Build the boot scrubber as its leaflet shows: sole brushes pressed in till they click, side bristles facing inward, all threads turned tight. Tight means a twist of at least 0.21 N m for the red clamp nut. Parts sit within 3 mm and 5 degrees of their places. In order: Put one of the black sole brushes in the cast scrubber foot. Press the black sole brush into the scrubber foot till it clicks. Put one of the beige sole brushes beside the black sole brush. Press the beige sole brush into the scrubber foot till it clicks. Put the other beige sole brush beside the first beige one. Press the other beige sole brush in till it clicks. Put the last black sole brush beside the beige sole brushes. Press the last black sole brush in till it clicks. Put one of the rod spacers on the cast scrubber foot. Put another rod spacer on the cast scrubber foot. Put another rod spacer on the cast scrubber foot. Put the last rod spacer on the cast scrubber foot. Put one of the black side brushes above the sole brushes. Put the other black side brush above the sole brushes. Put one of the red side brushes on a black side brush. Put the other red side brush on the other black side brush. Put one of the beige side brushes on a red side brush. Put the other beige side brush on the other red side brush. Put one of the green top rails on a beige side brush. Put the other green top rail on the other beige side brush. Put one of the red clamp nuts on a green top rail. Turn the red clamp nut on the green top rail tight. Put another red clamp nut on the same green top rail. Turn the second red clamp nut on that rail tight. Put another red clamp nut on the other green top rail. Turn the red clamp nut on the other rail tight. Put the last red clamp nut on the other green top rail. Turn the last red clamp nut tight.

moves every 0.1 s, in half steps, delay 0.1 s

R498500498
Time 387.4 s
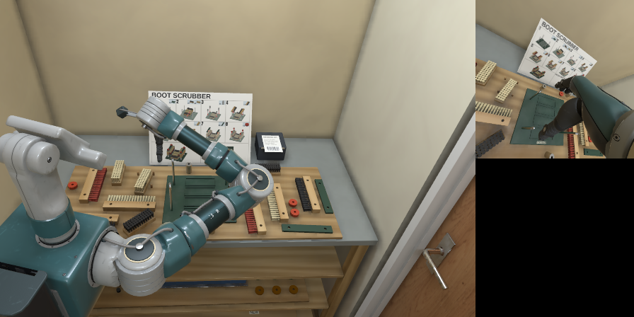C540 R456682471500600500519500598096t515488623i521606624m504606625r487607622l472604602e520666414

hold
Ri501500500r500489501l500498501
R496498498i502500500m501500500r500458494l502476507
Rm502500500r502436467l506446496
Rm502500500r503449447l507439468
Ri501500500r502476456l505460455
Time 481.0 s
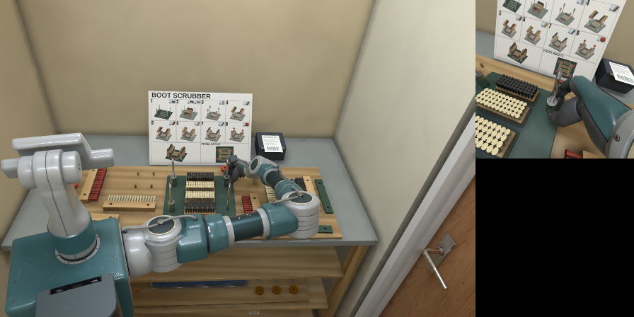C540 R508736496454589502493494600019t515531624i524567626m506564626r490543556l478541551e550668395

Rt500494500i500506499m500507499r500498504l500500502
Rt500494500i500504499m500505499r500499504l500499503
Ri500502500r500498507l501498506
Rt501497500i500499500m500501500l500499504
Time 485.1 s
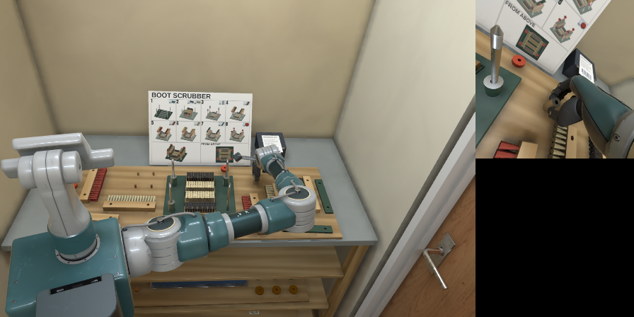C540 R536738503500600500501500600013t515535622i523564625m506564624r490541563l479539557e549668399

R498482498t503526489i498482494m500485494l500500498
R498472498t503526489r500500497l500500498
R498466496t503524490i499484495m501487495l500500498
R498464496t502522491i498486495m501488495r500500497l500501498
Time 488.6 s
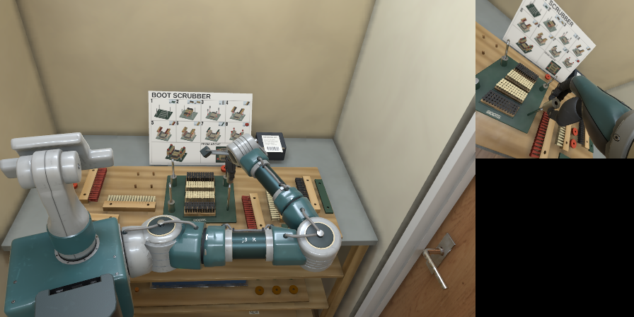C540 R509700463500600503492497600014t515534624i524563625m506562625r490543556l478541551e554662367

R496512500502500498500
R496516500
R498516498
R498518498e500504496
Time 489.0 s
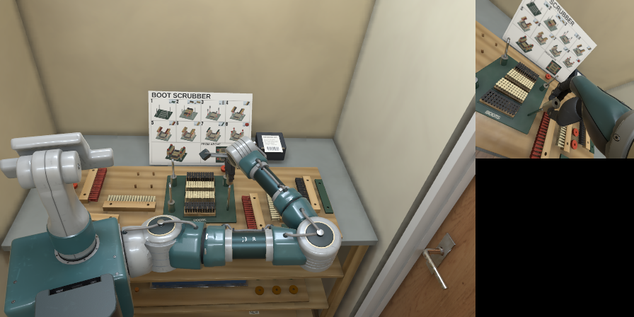C540 R509702463500600504492496600014t515534624i524563625m506562625r490543556l478541551e554662367

R498522498e500506496
R498534498
R498548498500500502500
R502556498499500518500
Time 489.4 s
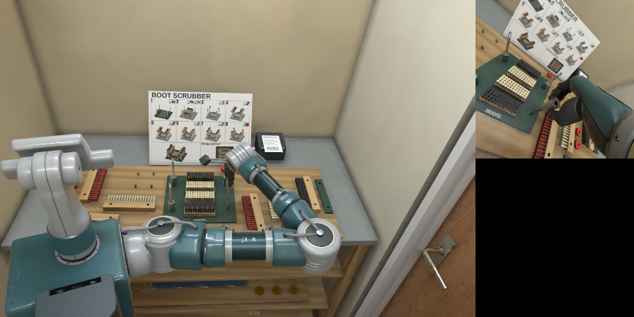C540 R509707463500600504492496600014t515534624i524563625m506562625r490543556l478541551e554662367

R504558500498500534500
R506558498497500542500
R506558498497498544500t502520492i497488496m501491496e501516482
R506560498497498544500t503518493i497489496m501492497e501526490
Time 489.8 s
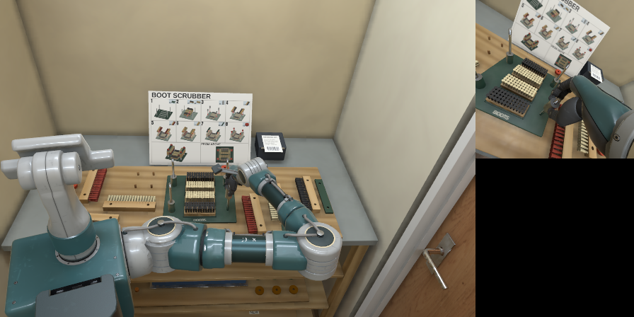C540 R509720463478598502493497600014t514534624i524563625m505563625r490543556l478541551e554662363

R506562500497500542500t503521492i497487496m500490496e502536496
R504562500498500530500t504526489i498485494m500487495e504532506
R502554500499500516500t504529486i497482493m500486494e503520510
R500540498e501512510
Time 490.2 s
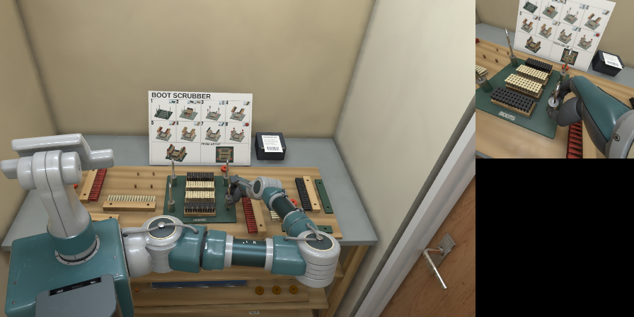C540 R510731463456590500493496600014t515534623i524564626m506563625r490543556l478541551e554668363

R498522498t503528487
Rt503525489i497484494m499488495
Rt503527488m499487495
Ri497483493
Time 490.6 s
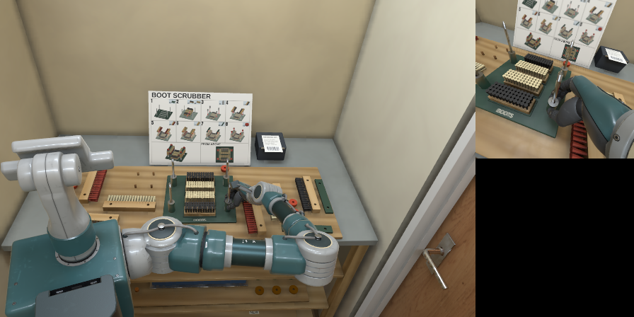C540 R510736463454589500493496600014t515534623i524564626m506563624r490543556l478541551e554669364

Ri497483494
hold
Rt502514495i499491497m500493498
Rt500499500i501500500m500499500
R498500500i500501500m500501500
Rt500499500i499501500m500502500
Rt500499500i499502500m500503500
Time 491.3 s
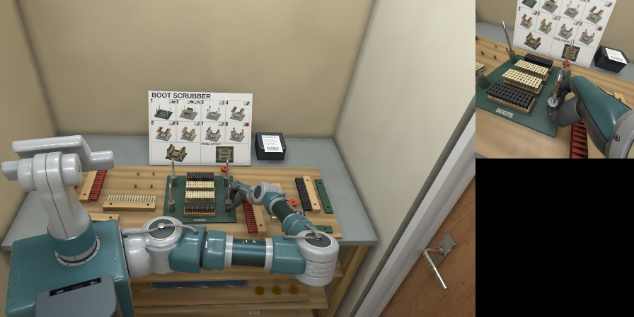C540 R510736463454589500493496600017t515532623i524565626m506564625r490543556l478541551e554669364

Rt500498500i499502500m500503500
Rt500492500i500505499m500507500r500500503l500500502
Ri500504499m500505500r500499504l500499503
Rt500494501i500502500m500502501r500498507l501498506
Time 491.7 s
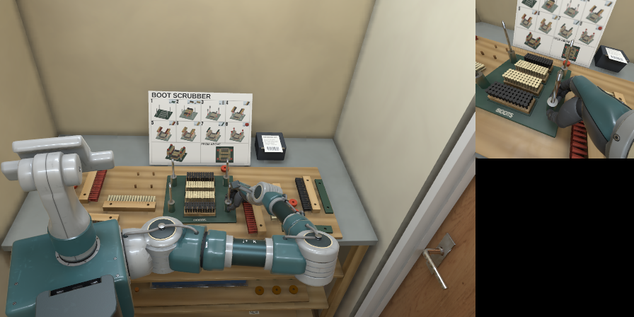C540 R510736463454589500493497600024t515529623i523568626m506568624r490543556l478541551e555669364

hold
R498484498r500500504l500500503
R498456498r500500502l500500502
R498422498r500500502l500500502
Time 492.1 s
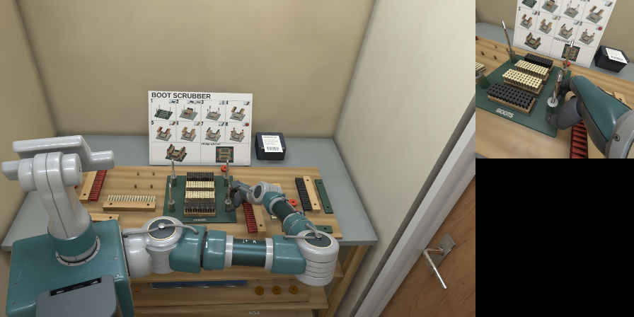C540 R510736463454589500493496600032t515523624i523570626m506570625r490541563l479540557e554669364

R496394498
R512392505500508498500r500500502
R537416513501524492500r500499501e497482486
R569454523499544486500e497472488
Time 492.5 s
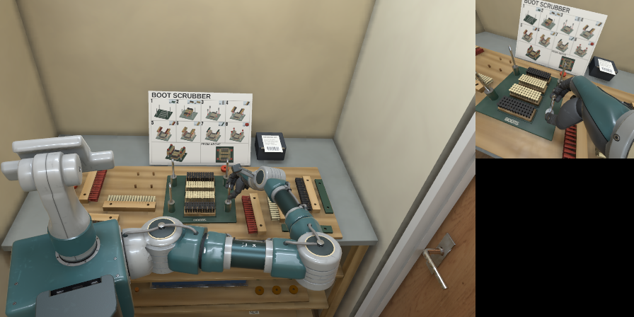C540 R511717463454589501495496600032t515523624i523570626m506570625r490541565l478540559e554666360

R592488531495558482500e498466502
R606510538493566481500e499468520
R609522542491570481500e501480536
R609524542489570481500e502492552
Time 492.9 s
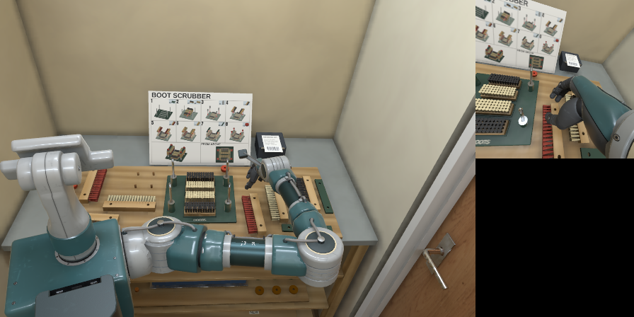C540 R528712469467593513531498595032t515523624i523570626m506570625r490540566l478540559e554660359

R607526542487570481500e504506562
R607528542485570481500
R609530544485570483500
R609532544483570487500
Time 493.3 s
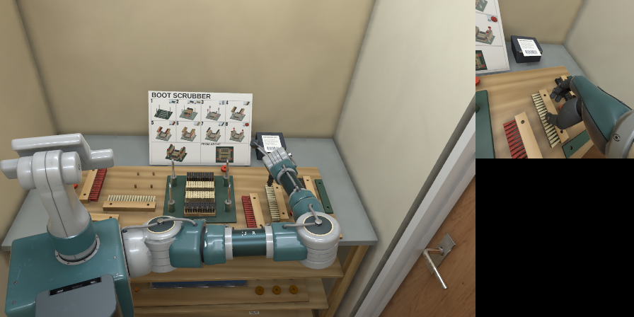C540 R552717478485598516572499570032t515523624i523570626m506570625r490540566l478540559e554660371

R609534544481570489500
R601534541480564493500
R586532534482554495500
R563528523486540495500t500495500i500505500m500505500
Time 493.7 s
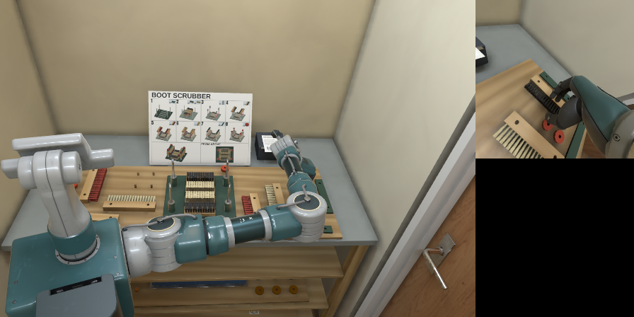C540 R572723486497600509594500534032t515523624i523570626m506570625r490540566l478540559e551665392

R541524513490528497500t500490500i500510500m500511500
R524518506494516498500t500485500i500515500m500516500
Rt500486500i500513500m500514500
hold
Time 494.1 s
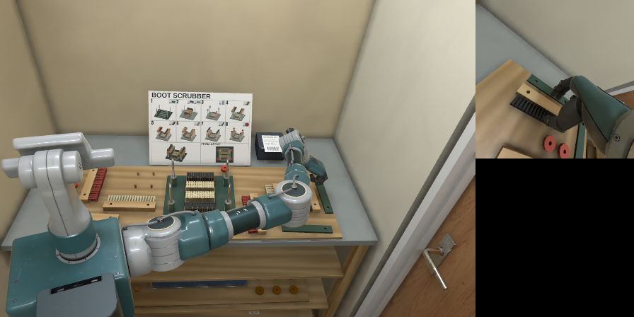C540 R585729490499600500600501508051t515514625i523580626m506580626r490540566l478540559e546670405

hold
hold
R498512498
R498526498
